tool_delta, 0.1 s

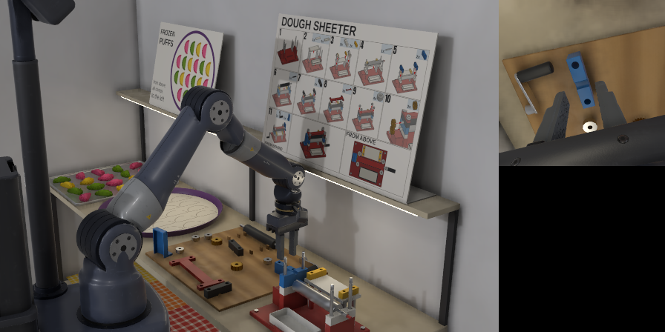R 100 790 1689, -1 100 0, -76 -1 -65, 34. Base. Camera 1669, 0 31 95, 100 0 0

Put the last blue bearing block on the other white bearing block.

R500500525501501500500 B500500500
